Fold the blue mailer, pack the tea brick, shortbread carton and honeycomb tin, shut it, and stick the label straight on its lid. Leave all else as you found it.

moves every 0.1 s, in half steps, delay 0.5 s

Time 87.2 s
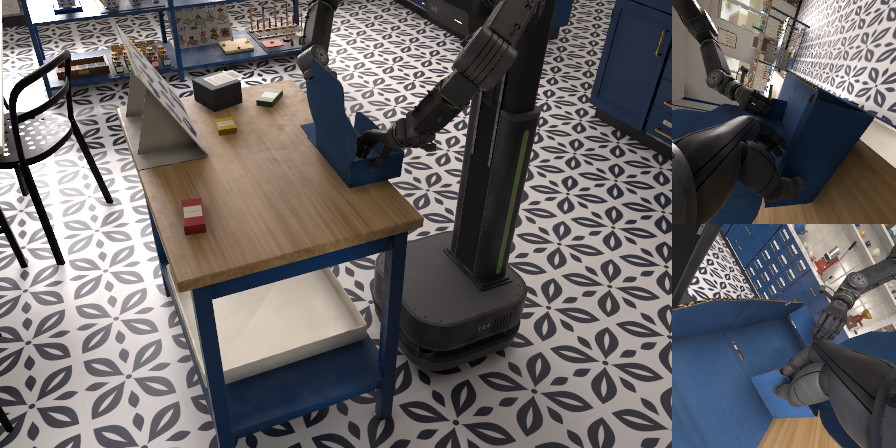C536 R495704647488598481564493423000t513536604i517546606m504544605r488541602l476542592e497626734 L520701598449586494536515408038t513485604i517433605m504436605r490438602l477437591e570609536

L488526503472468501500t500495499i501506500m500503500r500502500l500502500e461532531
L492520503478472499500t500494499i501506500m500504500r500502500l500503500e475530523
L498508500490486501500t500493498i500506499r500502500e505524505
L502502498500498502500t501492498i500506499m500504499r500502500l500502500
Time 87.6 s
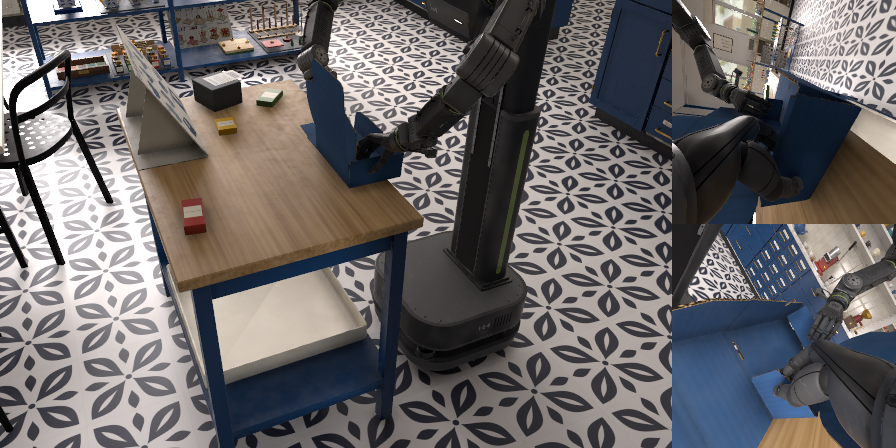C536 R495704647488598481564493423000t513536604i517546606m504544605r488541603l476542592e497626734 L520704597443582490533511406037t512484604i517432605m504436605r490439602l477437591e572613536

L502500498t502493498i500506499
Lt501497500i500503500
L500498500500500502500t501500501i500501500m500501500
Lt502491498i499506499m500504499
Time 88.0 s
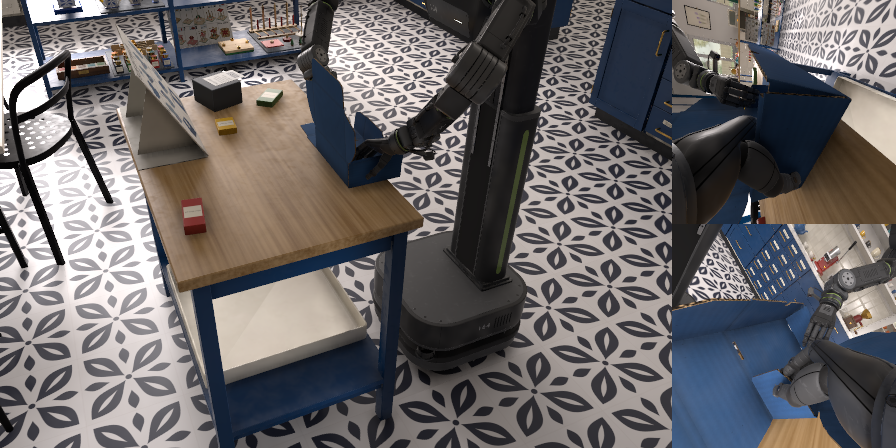C536 R495704647488598481564493423000t512536604i517546606m504544605r487540602l476542592e497626734 L518709596444577470546499411027t513478604i518437605m504439605r490442602l477440591e567618540

Lt502489497
Lt502486495i499510498m500507498r500503500l500503500
Lt502486495i500509498m500507498
L502500502t502485495i500509498r500503500
